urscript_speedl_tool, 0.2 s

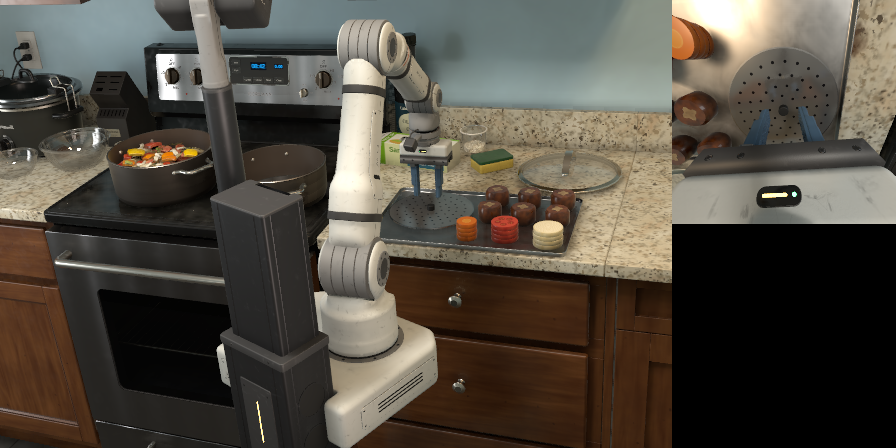R 131 861 1951, -1 100 -1, -93 0 36, 41. Base. Camera 923, -4 43 90, 100 10 0

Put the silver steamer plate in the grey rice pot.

speedl(in_tool([-0.043, -0.005, 0.096, 0.00, 0.00, 0.00]), a=5)
rq_move(160)
set_base([0.000, 0.000, 0.00])
